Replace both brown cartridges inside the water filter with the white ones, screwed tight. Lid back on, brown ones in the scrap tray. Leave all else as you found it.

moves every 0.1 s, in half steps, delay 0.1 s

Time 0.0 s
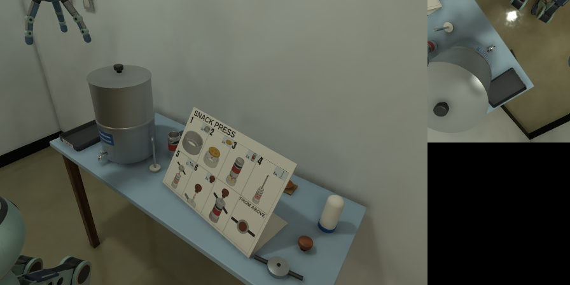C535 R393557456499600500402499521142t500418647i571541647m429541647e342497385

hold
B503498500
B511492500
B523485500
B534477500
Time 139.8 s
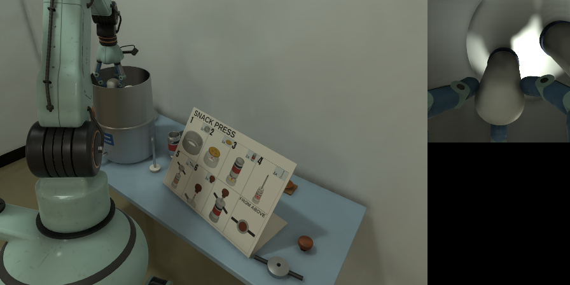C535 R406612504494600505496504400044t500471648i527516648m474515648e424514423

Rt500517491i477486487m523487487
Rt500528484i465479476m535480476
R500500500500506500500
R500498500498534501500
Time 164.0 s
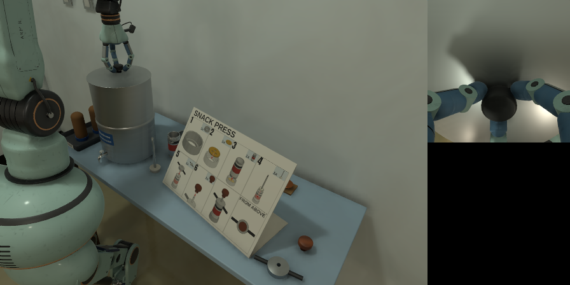C535 R416594498500600500551500414030t500477646i520512646m480512646e389498422

Rt500493500i507504500m494504500
Rt500491500i507505500m493504500
Rt500493501i505503501m495503501
Rt500497501
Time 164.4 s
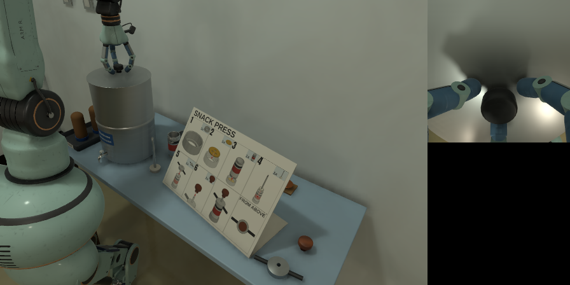C535 R416595498500600500551500414046t500469646i527516646m473515646e389498422

R500490500
R500476500
R500456497t500499500i501500500
R498434494
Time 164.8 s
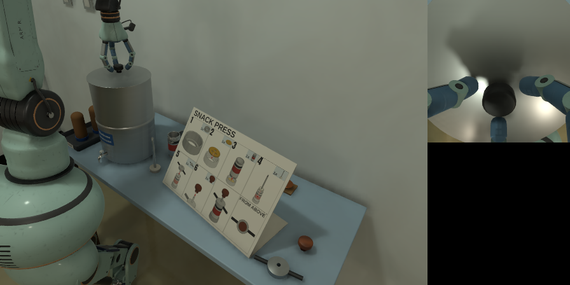C535 R416590497500600500551500414047t500468647i527516647m472516647e389498420

R495426486t500497500i503501500m498501500
R492434476
R490448470t500496500i504502500m496503500
R488460467
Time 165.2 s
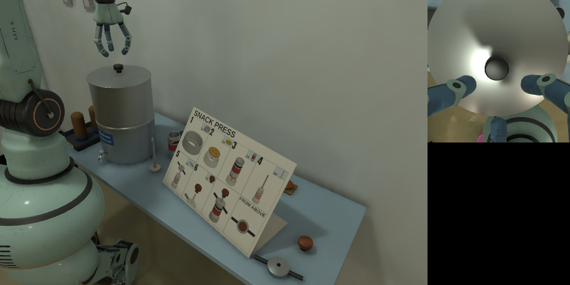C535 R414576493500600500551500414053t500465647i530517647m471517647e386497412

R488468467t500495500i504503500m495503500
R490474465
R489476468t500496500i503502500m496502500
R491478474
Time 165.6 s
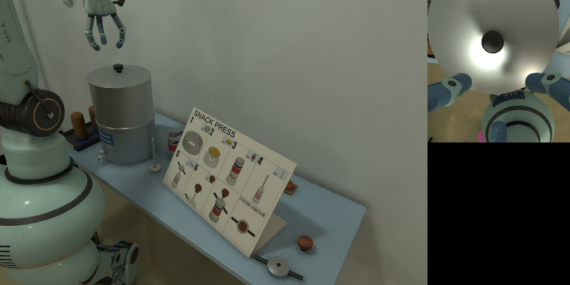C535 R412569486500600500551500414063t500460647i534520647m466520647e383497404

R494486482
hold
R499498498
hold
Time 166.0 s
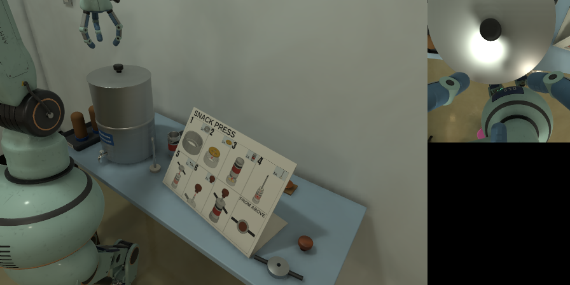C535 R411567483500600500551500414065t500459647i535520647m465521647e382497401

R500500500
hold
hold
R501502502
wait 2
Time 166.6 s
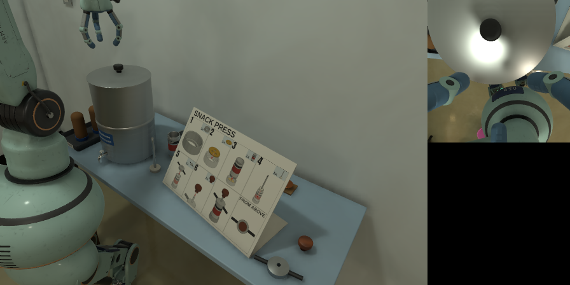C535 R411568483500600500551500414065t500459647i535520647m465521647e382497402

hold
hold
hold
hold
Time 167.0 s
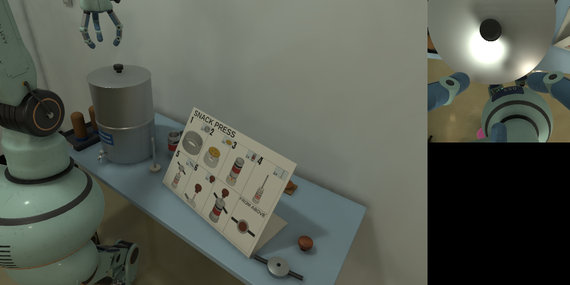C535 R411568483500600500551500414065t500459647i535520647m465521647e382497402

hold
hold
hold
hold
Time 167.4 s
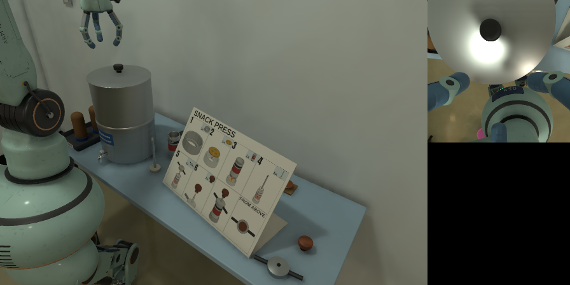C535 R411568483500600500551500414065t500459647i535520647m465521647e382497402

done
